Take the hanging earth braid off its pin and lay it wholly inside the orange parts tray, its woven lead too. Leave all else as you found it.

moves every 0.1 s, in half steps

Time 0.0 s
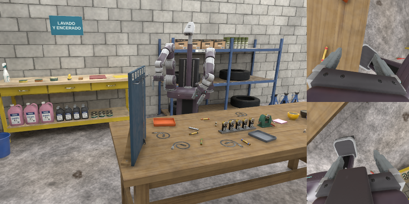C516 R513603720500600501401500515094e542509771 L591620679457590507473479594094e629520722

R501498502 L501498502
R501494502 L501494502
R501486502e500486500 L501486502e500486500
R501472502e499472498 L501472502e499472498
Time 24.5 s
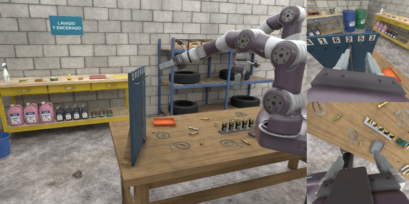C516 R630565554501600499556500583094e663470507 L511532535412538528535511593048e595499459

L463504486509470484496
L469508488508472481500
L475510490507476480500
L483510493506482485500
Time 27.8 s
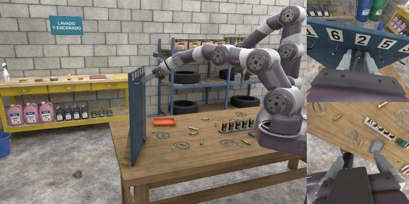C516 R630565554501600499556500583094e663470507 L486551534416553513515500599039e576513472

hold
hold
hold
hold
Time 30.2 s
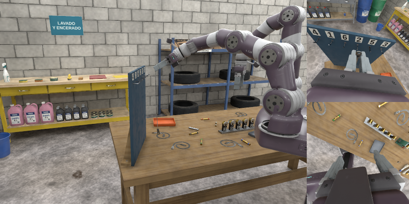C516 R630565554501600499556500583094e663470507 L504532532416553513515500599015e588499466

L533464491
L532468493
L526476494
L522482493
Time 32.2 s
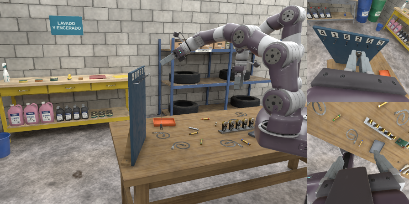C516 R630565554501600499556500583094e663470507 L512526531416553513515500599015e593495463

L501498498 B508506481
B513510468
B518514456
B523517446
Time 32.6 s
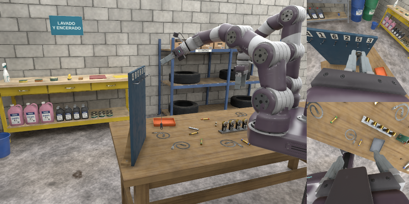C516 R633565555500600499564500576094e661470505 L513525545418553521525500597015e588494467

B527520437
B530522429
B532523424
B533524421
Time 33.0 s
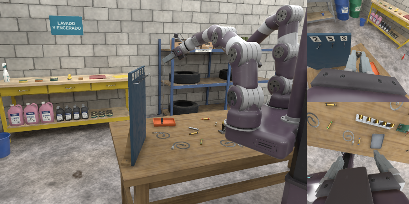C516 R638565557500600499577500564094e656470503 L518526568423553536542500591015e576495480

B534524420
B533524421
B532523424
B530521428
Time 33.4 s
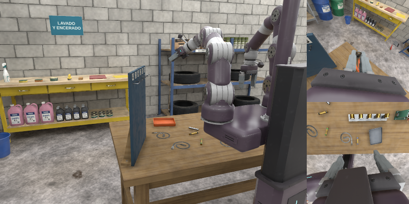C516 R646565558500600499591500542094e650470501 L532526599435553554564500577015e568495497

B527519435
B523517444
B519515455
B514511466
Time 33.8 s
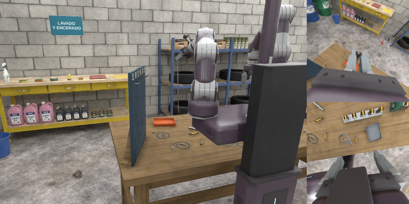C516 R650565558500600499596500528094e646470500 L545526616444553563575500566015e564494511

B509507478
hold
hold
hold
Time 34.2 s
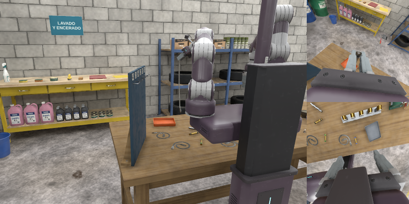C516 R651565558500600499597500525094e645470500 L547526619446553565577500564015e563494514

B500500500
hold
hold
hold
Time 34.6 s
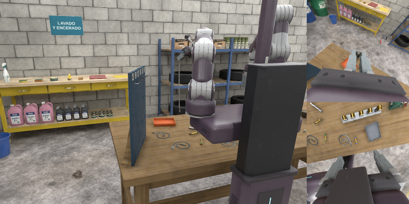C516 R651565558500600499597500525094e645470501 L547526619446553565577500564015e563495514

hold
hold
hold
hold
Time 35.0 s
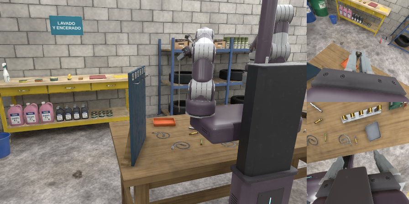C516 R652565558500600499597500525094e645470501 L547526619446553565577500564015e563494514

hold
hold
hold
hold
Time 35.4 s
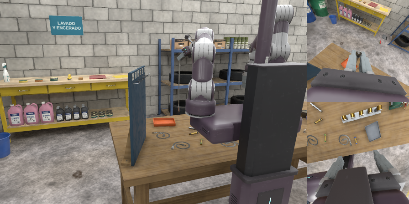C516 R651565558500600499597500525094e645470501 L547526619446553565577500564015e563495514

hold
hold
hold
hold
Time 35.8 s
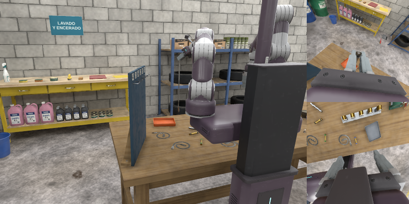C516 R651565558500600499597500525094e645470501 L547526619446553565577500564015e563495514

hold
hold
hold
hold
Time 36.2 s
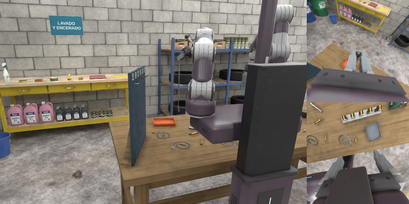C516 R651565558500600499597500525094e645470501 L547526619446553565577500564015e563494514

hold
hold
hold
L498498498
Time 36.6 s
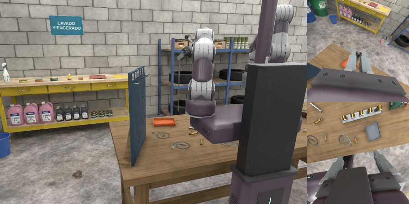C516 R651565558500600499597500525094e645470501 L547526619446553565577500564015e563495514

L494498499
L488498501500502500500
L483500506500504500500
L477500509500504500500
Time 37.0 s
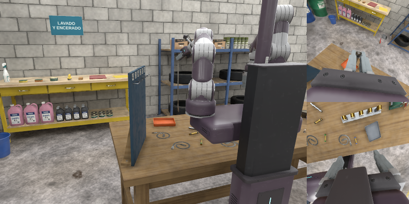C516 R651565558500600499597500525094e645470501 L545526620446553565577500563015e562495515

L471502511500506500500
L465502514502506500500
L462504516502506500500
L460504519500508500500
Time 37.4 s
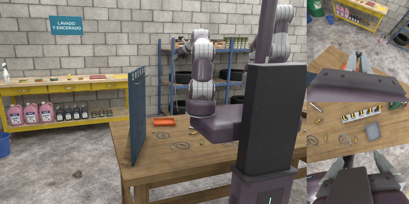C516 R651565558500600499597500525094e645470501 L537527624449553568580500560015e559495516

L458506519500508500500
L458506517502508500500
L462506516502508500500
L465506514500506500500
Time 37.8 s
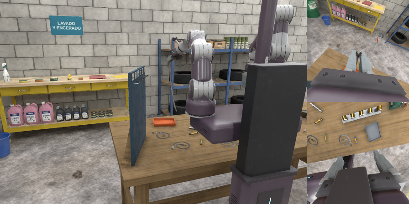C516 R651565558500600499597500525094e645470501 L529529629454553571584500555015e554496518

L467506514500506500500
L475504511
L481504508502504500500
L488502503
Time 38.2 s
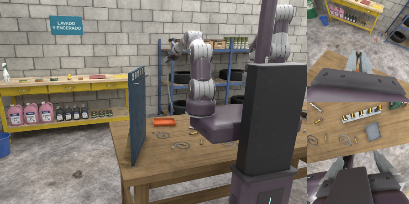C516 R651565558500600499597500525094e645470501 L525530631456553572585500552015e552497520

L492500499
hold
hold
L500498498
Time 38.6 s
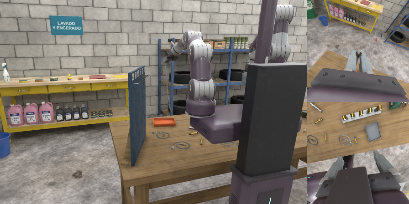C516 R651565558500600499597500525094e645470501 L523531631456553572585500552015e551497520

hold
hold
hold
hold
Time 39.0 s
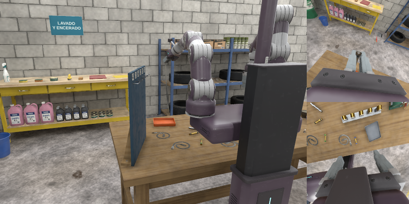C516 R651565558500600499597500525094e645470501 L523531632456553572585500552015e551497521

hold
hold
hold
hold
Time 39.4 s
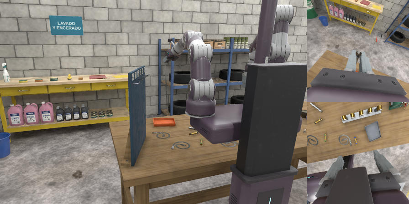C516 R651565558500600499597500525094e645470501 L523531632456553572585500552015e551497521

hold
hold
hold
hold
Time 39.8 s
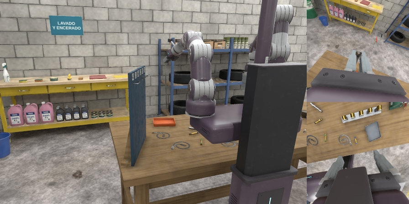C516 R651565558500600499597500525094e645470501 L523531632456553572585500552015e551497521

hold
hold
hold
hold
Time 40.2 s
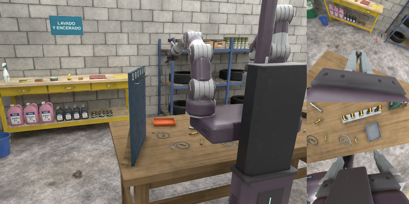C516 R651565558500600499597500525094e645470501 L523531632456553572585500552015e551497521

hold
hold
hold
hold
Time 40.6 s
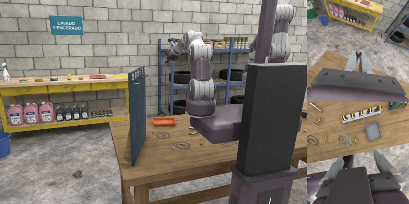C516 R651565558500600499597500525094e645470501 L523531632456553572585500552015e551497521

hold
hold
hold
hold
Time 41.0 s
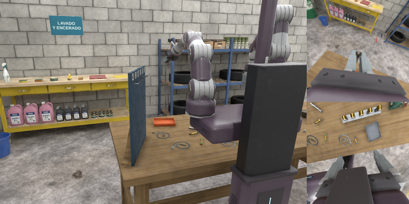C516 R651565558500600499597500525094e645470501 L523531632456553572585500552015e551497521

hold
hold
hold
L500514498
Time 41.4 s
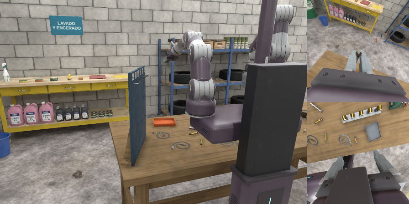C516 R651565558500600499597500525094e645470501 L523531632456553572585500552015e551497521

L500532498
L500554498498502500500
L500572498
L498586498
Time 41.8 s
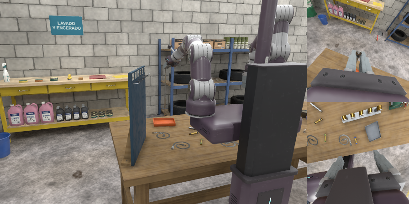C516 R651565558500600499597500525094e645470501 L523544632456554572586500552015e551501522

L494590499498500498500
L482590498
L471586495498500498500
L480582480498500498500
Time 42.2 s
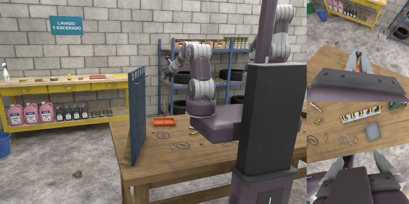C516 R651565558500600499597500525094e645470501 L520560632457555571586500552015e549509524

L498580466498500498500
L523580469498500498500
L538582482496500498500
L540584501496500498500
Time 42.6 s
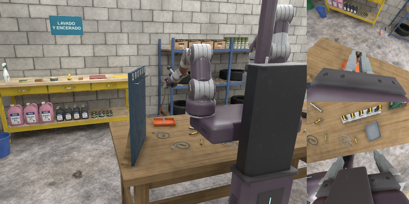C516 R651565557500600499597500525094e645470501 L524580627457557570585501552015e550517523

Re502500502 L535582520e513568529
L520582534498502498500e509572541
Re500502498 L505582540498502498500e499574544
L484580534498500498500
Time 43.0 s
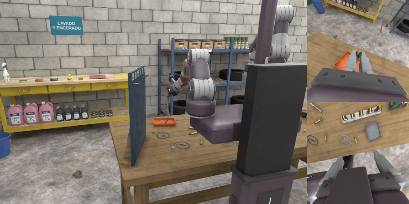C516 R651565558500600499597500525094e645470500 L527598635458560568586501552015e552531531

L468578524500500498500
L458578507500502498500
L457580491500502498500
L467580472498500498500
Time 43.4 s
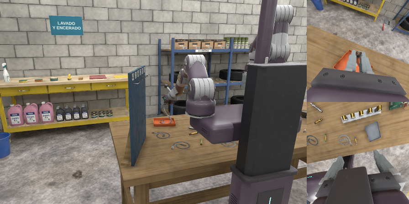C516 R651565558500600499597500525094e645470500 L519616635459562567586500552015e548545536

L479582460498500498500e489544489
L499580460498500498500e497536494
Re500500500 L518580468498500498500e508542497
Re500498502 L527578489498500498500e512550513
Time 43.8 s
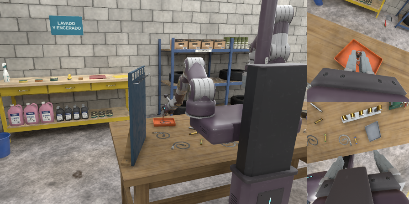C516 R651565558500600499597500525094e645470500 L520633629460563566586500552015e547554534

L523570511498500498500
L514556517
L503542512
L498530504
